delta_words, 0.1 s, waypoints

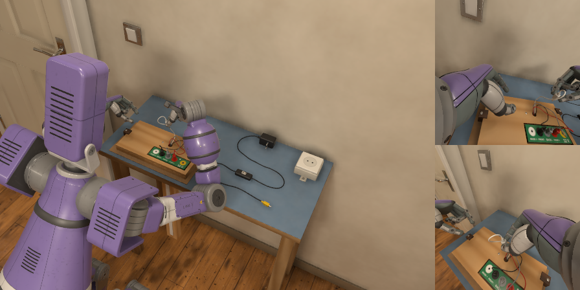R -145 1038 1118, -52 85 6, 15 2 99, 0, tips 15 36 124, 17 57 126, 7 45 63, -10 43 56. L -288 1056 1167, 75 64 -17, -22 0 -98, 20, tips 15 -22 124, 15 -71 125, 7 -43 74, -10 -40 66. Base. Camera 1202, 2 72 70, 100 -3 0

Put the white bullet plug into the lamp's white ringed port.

R left 20 down 10 near 10 tipaway 1 tipleft 5 open 1t502510497i500490497m500500500r500499501 L right 0 tipaway 0 close 1t500499500i499500500m500500500r500500500 B500500500
